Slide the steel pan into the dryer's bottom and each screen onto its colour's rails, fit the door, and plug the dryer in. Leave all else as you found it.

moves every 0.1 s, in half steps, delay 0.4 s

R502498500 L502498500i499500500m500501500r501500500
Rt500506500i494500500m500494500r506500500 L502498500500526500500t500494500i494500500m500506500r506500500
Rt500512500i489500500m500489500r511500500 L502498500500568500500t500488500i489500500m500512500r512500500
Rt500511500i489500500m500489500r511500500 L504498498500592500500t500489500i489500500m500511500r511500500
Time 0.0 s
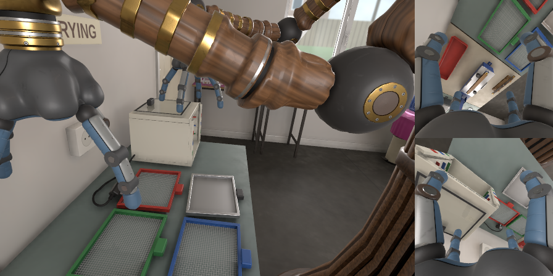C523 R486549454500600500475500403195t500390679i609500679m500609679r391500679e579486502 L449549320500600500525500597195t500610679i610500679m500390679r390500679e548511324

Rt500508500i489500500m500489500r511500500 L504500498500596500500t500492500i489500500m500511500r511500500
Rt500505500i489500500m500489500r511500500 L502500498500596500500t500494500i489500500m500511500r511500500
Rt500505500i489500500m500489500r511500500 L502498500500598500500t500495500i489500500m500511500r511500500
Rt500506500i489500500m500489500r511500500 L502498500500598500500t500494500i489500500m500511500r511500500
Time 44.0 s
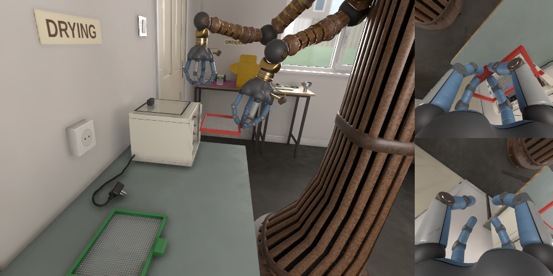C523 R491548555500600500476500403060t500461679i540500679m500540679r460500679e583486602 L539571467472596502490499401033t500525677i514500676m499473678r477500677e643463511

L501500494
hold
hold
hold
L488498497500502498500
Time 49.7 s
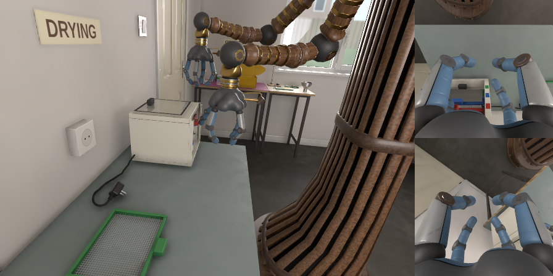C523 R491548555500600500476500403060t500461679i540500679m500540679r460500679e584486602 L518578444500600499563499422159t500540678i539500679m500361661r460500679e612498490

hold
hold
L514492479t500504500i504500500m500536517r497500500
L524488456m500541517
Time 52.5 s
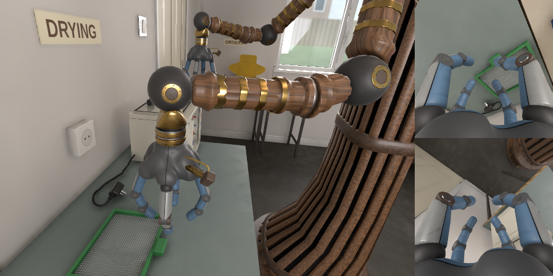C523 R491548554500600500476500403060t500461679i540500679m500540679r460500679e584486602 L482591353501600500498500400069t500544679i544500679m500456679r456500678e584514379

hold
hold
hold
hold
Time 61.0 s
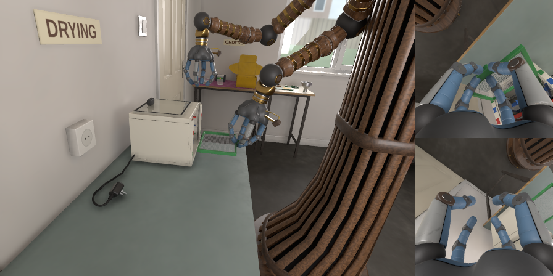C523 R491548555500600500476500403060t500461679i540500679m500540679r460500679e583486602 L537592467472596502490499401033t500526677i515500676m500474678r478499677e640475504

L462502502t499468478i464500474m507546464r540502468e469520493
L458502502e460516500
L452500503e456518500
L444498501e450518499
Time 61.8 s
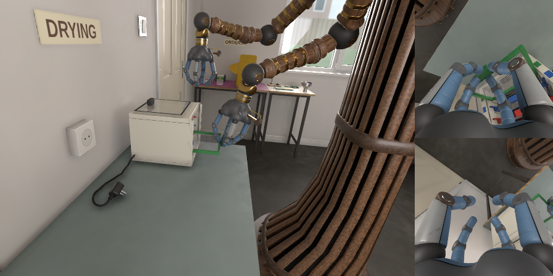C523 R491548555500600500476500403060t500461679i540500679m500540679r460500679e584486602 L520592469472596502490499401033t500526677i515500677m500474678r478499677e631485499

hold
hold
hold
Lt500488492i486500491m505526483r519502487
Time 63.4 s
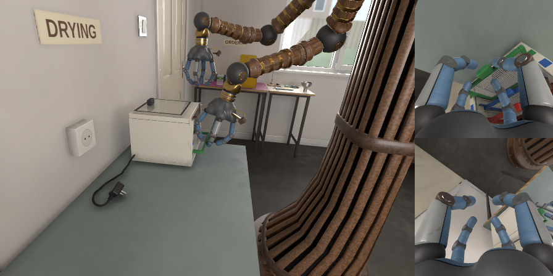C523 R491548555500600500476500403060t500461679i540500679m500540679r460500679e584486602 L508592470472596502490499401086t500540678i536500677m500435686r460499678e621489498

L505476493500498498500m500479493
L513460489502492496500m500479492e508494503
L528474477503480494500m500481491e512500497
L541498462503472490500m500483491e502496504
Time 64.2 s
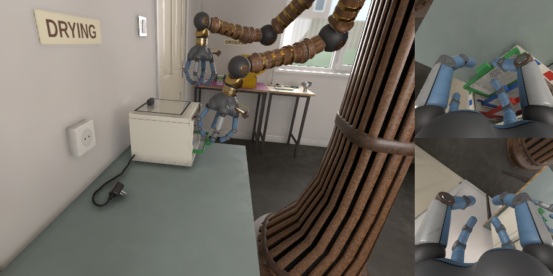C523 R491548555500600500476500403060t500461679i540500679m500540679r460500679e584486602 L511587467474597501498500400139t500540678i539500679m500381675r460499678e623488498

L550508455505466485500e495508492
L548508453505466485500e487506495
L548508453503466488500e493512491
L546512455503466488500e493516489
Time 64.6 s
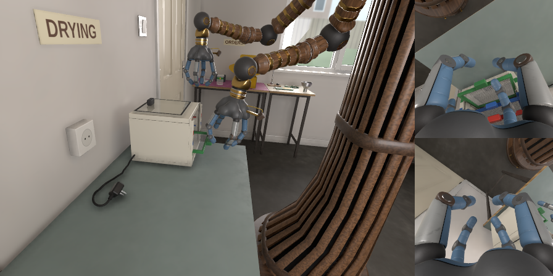C523 R491548554500600500476500403060t500461679i540500679m500540679r460500679e584486602 L521589458483599498524502403156t500540678i539500679m500364664r460499678e624487499

L533526463503472490500e475514492
L513540473503480492500e465516487
L477532486501488494500e473536464
L443514497e472544456
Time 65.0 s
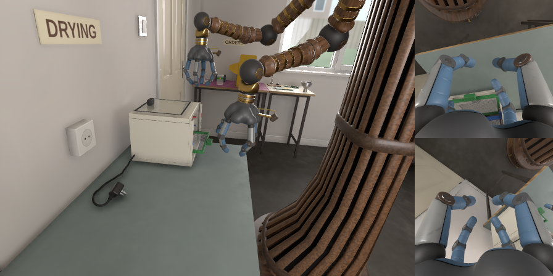C523 R491548555500600500476500403060t500461679i540500679m500540679r460500679e584486602 L532591448493600498549502413160t500540678i539500679m500361661r460499678e624488498

L430502505e466542457
L428498507m499499499e469544449
L436500504m499498499e469538453
L448500503e474532458
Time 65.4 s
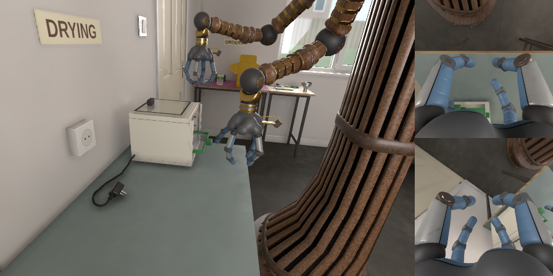C523 R491548555500600500476500403060t500461679i540500679m500540679r460500679e584486602 L534598442500600499563500423160t500540678i539500679m500361661r460499678e619493494

L462498502e482526461
L474498500e489520469
Lm500501500e494512482
L498498498
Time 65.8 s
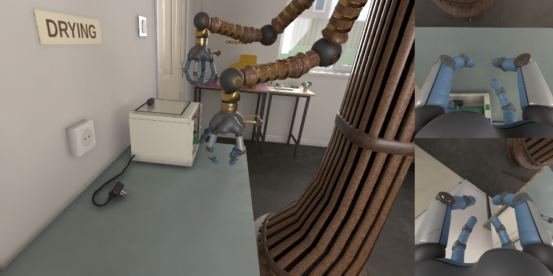C523 R491548555500600500476500403060t500461679i540500679m500540679r460500679e584486602 L519598443501600499563498423160t500540678i539500679m500360661r460499678e612502483

Lm500501500
hold
R499498494 L503500494m500530516
R490496475 L514494479m500538517
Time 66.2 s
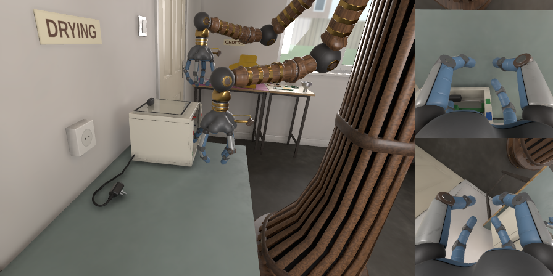C523 R491548555500600500476500403060t500461679i540500679m500540679r460500679e584486602 L513598444500600499563499422161t500540678i539500679m500360661r460499678e610507477

R479494452500498500500 L522486460m500537513
R467492427500496500500 L520478440502502504500m500523505e507506489
R460492411500496500500 L513470420501504506500m500516501e500510482
R457492404500496502500 L496464414501506506500m500514500e489518471
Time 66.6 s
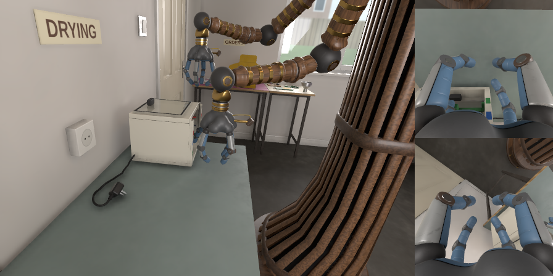C523 R491548554500600500476500403060t500461679i540500679m500540679r460500679e583486602 L513598444500600499563499422153t500540678i539500679m500368665r460499678e610507477

R455492404500496502500 L480462414501506508500m500513500e480524460
R455492406500496502500 L472462414499506510500m500513500e486532435
R455490406500494502500 L466460417499508512500m500513500e490538417
R457492406 L458460422501508512500m500513500
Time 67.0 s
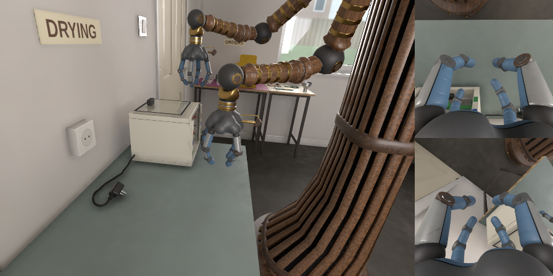C523 R484547540501600500478500402060t500461679i540500679m500540679r460500679e572484594 L516593432497600500562502421113t500540678i539500679m500407679r460499678e612508475

R457490406500496502500 L451460428501506512500m500513500
R455492406498496502500 L442460437501508512500m500512500
R455492408498496502500e444462419 L434462444501508512500m500512500e463524411
R457492408500494502500 L429464450501506512500m500512500e463520401
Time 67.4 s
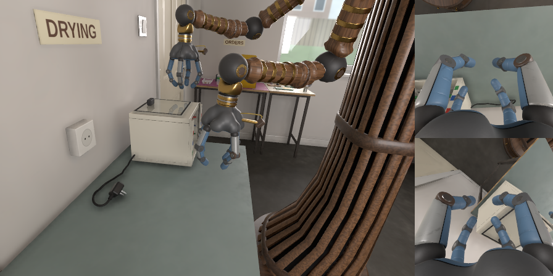C523 R473546519501600500481500402060t500461679i540500679m500540679r460500679e557479581 L509585413490599500557506418097t500540678i539500679m500424678r460499678e609514462

R455490410 L425464455501506514500m500511500
R452494416498496502500 L426466459501508514500m500511500
R451500426498496502500 L432468462501508512500m500511500
R454508456500496504500 L447472471501506510500m500511500
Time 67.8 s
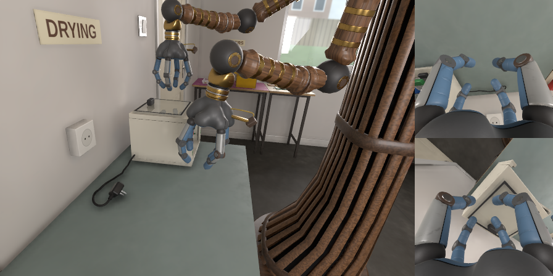C523 R463544498501600500484500401060t500461679i540500679m500540679r460500679e544472563 L496576399481598501552511415082t500540678i539500679m500439678r460499678e602520444

R461514488 L462480481501502508500t500494498i492500497m500506498r508501497
R476510504 L480488496501502506500t500500501i501500500m500501500r500501500
R495500509498500502500 L496494504t500501500i499500500m500501500r500500501
Lt500503501i504500501m500502501r497500502
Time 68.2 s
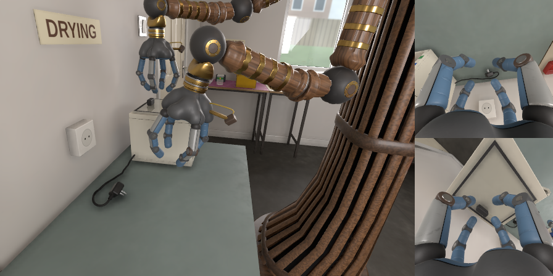C523 R451544479502600500488500401060t500461679i540500679m500540679r460500679e534462540 L479569389474596503546515412068t500540678i539500679m500452679r460499678e595523417

R505498506 Li502500501
hold
hold
R504520500t500505500i495500500m500495500r505500500
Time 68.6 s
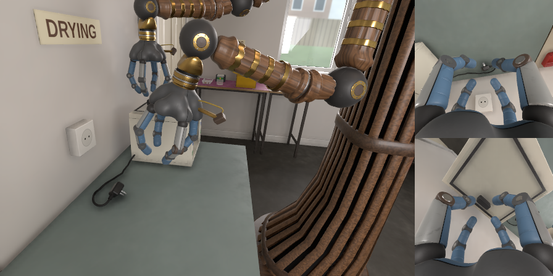C523 R445546476501600500489500401060t500461679i540500679m500540679r460500679e533459532 L473566386471596503544517412061t500539679i538500678m500458678r462500678e593522408

R506540501500498502500
R506544503t500505500i495500500m500495500r505500500
R505534506t500505500i495500500m500495500r505500500
R504520502t500505500i495500500m500495500r505500500
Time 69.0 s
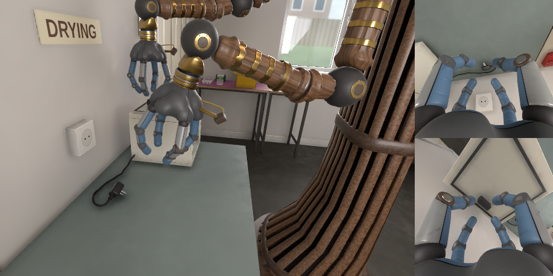C523 R445546477500600500489500401060t500461679i540500679m500540679r460500679e533459532 L473566386470595503544517412060t500540679i539500679m500460678r461500679e593522408

Rt500505500i495500500m500495500r505500500
Rt500501500i495500500m500495500r505500500
Ri495500500m500499500r505500500
Ri495500500r505500500
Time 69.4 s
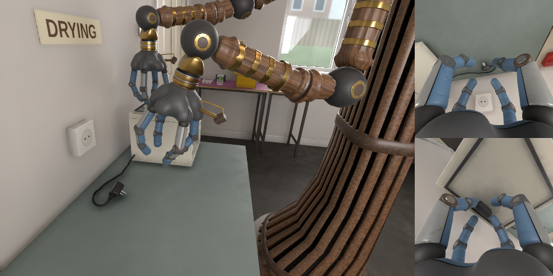C523 R445555477500600500490500401048t500467679i534500679m500534679r466500679e534461528 L473566386470595503544517412060t500540679i540500679m500460678r461500679e593522408

Ri495500500m500500499r505500500
Ri495500500r505500500
Ri494500500r506500500
Ri494500500r506500500
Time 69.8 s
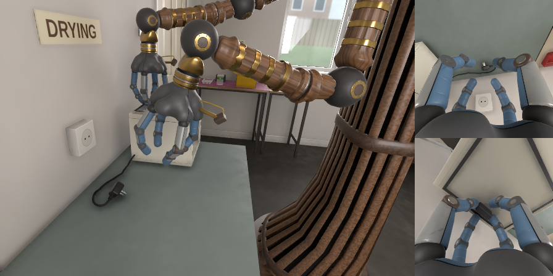C523 R445556476499600500490500401042t500469680i528500679m500531680r472500679e534462528 L473566386470595503544517412060t500540679i540500679m500460678r461500679e593522408

Ri494500500r506500500
Ri494500500r506500500
Ri494500499r506500499
Rt500502499i497500498m500498499r503500498
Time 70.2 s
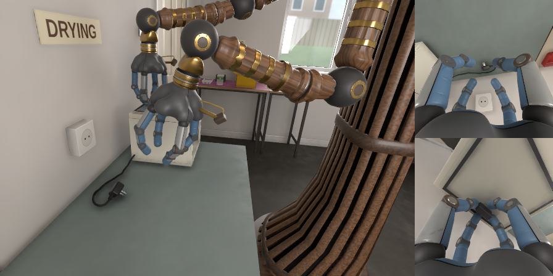C523 R445556476499600500490500401043t500469679i522500679m500531679r478500679e534462528 L473566386470595503544517412060t500540679i540500679m500460678r461500679e593522408

R504498504t500515493i480500487m500480491r520500487
Rt500527485i463500472m500463478r537500472
Rt500534478i453500459m500454466r546500459
Ri454500460m500455467r546500460
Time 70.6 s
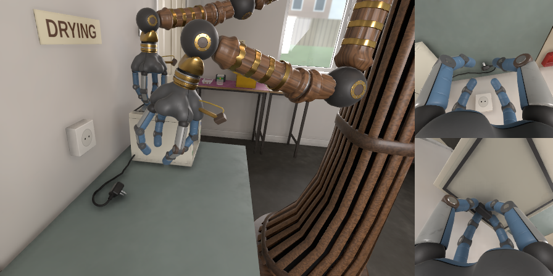C523 R445556476499600500490500401043t500469679i517500680m500531679r483500680e534462528 L473566386470595503544517412060t500540679i540500679m500460678r461500679e593522408

Ri455500461r545500461
hold
hold
R506496503
R506494503
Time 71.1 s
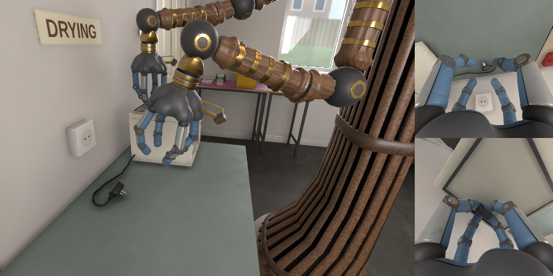C523 R445556477499600500490500401037t500473678i515500678m500529678r485500678e534462528 L473566386470595503544517412060t500540679i540500679m500460678r461500679e593522408

hold
hold
hold
R508480501501500508500
R514462503502500516500e506516564
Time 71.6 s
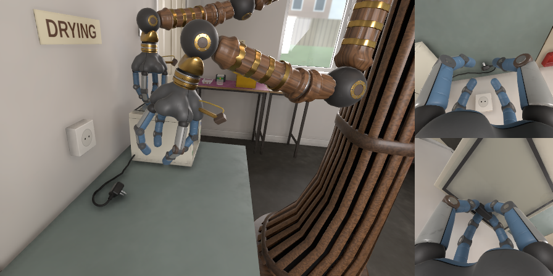C523 R445556477499600500490500401037t500473678i515500678m500529678r485500678e534462529 L473566386470595503544517412060t500540679i540500679m500460678r461500679e593522408

R520454504502500522500e511518575
R522450502502500526500
R528450499503500528500
R532452497503500532500
R538456496503500534500
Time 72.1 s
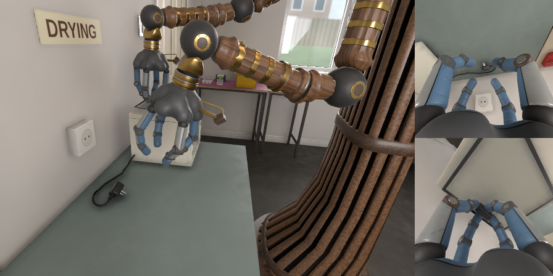C523 R446552477493600501490500401037t500473678i515500678m500529678r485500678e535465537 L473566386470595504544517412060t500540679i540500679m500460678r461500679e593522408

R540458496503500534500
R540460498503500534500
R540462498503500534500e523520536
R544466498503500534500e523518530
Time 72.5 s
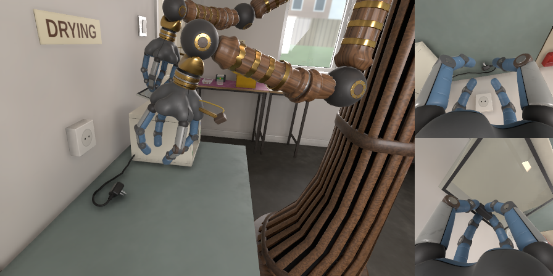C523 R451542477470595504489501401037t500473678i515500678m500529678r485500678e541471553 L473566387470595503544517412060t500540679i540500679m500460678r461500679e593522408

R548470497503500534500
R550474497503500536500
R554478497503500536500
R556480495503500536500
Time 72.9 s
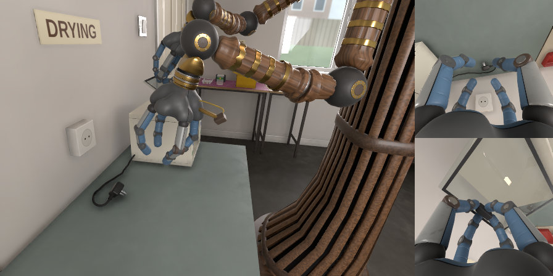C523 R458532476445583506489500401037t500473678i515500678m500529678r485500678e547477563 L473566386470595504544517412060t500540679i540500679m500460678r461500679e593522408

R556484495505500536500
R558488497505500536500e516516502
R558492497503500536500e514514501
R556496497503502536500e516518495
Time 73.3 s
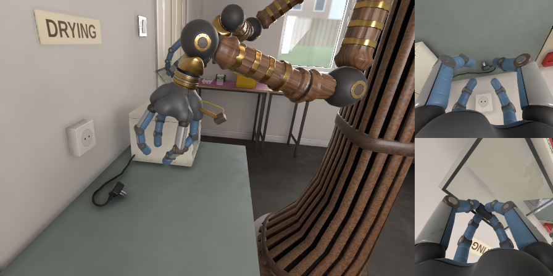C523 R468526475424565507490500401037t500473678i515500678m500529678r485501678e554483569 L473566386470595504544517412060t500540679i540500679m500460678r461500679e593522408

R558502497503502536500t500531480r544499462e515520487
R558506495503500536500
R556508497503500536500
R548506497503502532500e529532483
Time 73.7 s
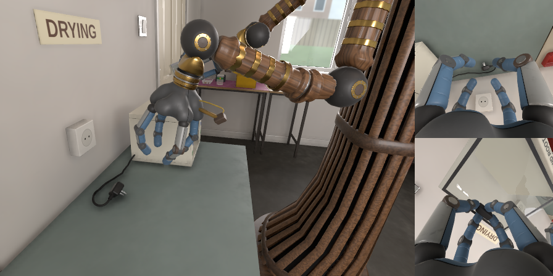C523 R480523474409541509490500400037t500473678i515500678m500529678r485501678e559487570 L473566386470595503544517412060t500540679i540500679m500460678r461500679e593522408

R538504496502502524500e535534487
R526502500502500516500e523522492
R514500501e510508497
R504500502500500502500
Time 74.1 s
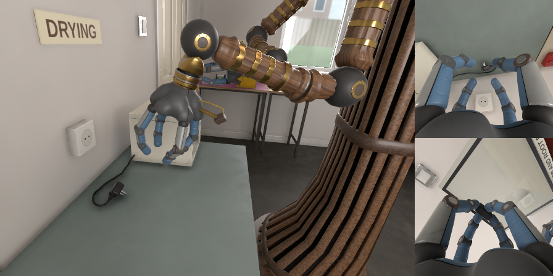C523 R492523472402514510490500400037t500473678i515500678m500529678r485500678e562491567 L473566386470595503544517412060t500540679i540500679m500460678r461500679e593522408

hold
R502498502
hold
hold
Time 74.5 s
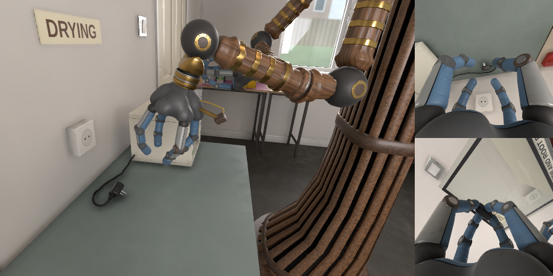C523 R498524472401502510490500401037t500473678i515500678m500529678r485500678e568496565 L473566386470595503544517412060t500540679i540500679m500460678r461500679e593522408

R500500502500502502500e508508497
R498504500e518516494
R500506500e522518498
R500506502e522514500
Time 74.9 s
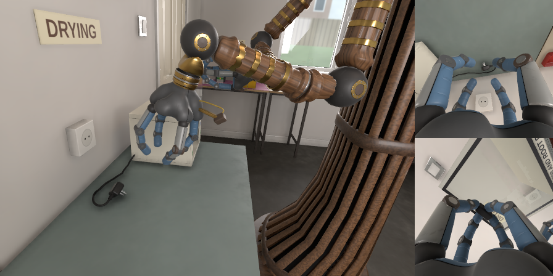C523 R497524472401502510490500401037t500473678i515500678m500529678r485500678e568496565 L473566386470595503544517412060t500540679i540500679m500460678r461500679e593522408

R498504502e512508499
R494498503498500502500m499455467
R492498503
R494498503
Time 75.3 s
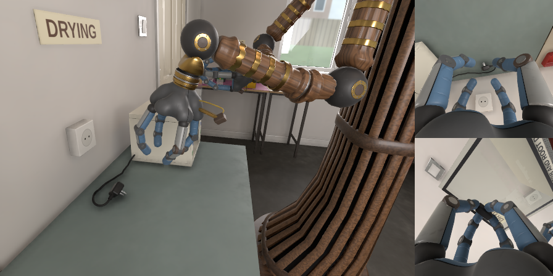C523 R497525472401501511489500401037t500473678i515500678m500529678r485500678e571499565 L473566386470595503544517412060t500540679i540500679m500460678r461500679e593522408

R498502502
R502506502
R504510502
R506510501
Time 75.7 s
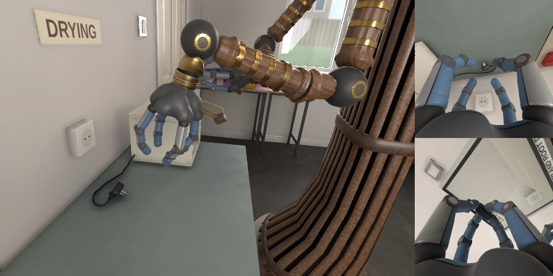C523 R495526472401501511489499401037t500473678i515500678m500529678r485500678e573500564 L473566386470595503544517412060t500540679i540500679m500460678r461500679e593522408

R504506502
R504502502
hold
hold
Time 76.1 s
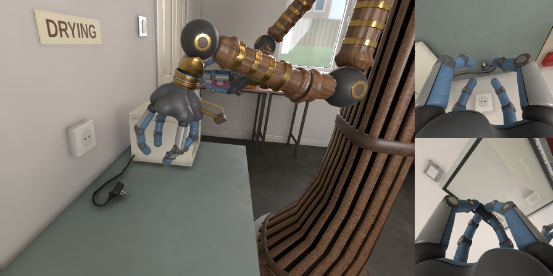C523 R495528472401501511489499401037t500473678i515500678m500529677r485500678e573501564 L473566386470595503544517412060t500540679i540500679m500460678r461500679e593522408

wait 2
R502498502
R500498502
hold
R502498502
hold
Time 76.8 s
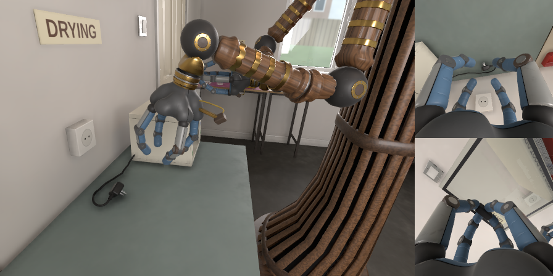C523 R495529472401501511489499401037t500473678i515500678m500529678r485500678e573501564 L473566386470595503544517412060t500540679i540500679m500460678r461500679e593522408

hold
R506524501
R506552501
R506570501
R504580502
R504588502
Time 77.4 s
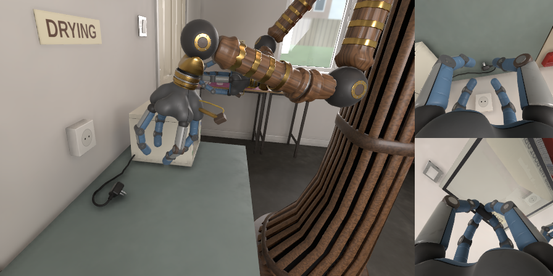C523 R495529472401501511489499401037t500473678i515500678m500529677r485500678e573501564 L473566386470595503544517412060t500540679i540500679m500460678r461500679e593522408

R502588502
R502582502e513514463
R502574502
R502554502
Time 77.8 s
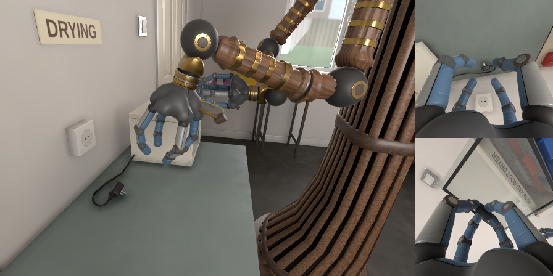C523 R495544472401500511489499401037t500473678i515500678m500529677r485500678e577505559 L473566386470595503544517412060t500540679i540500679m500460678r461500679e593522408

R502536502
R502522502
R502514504
R502506502
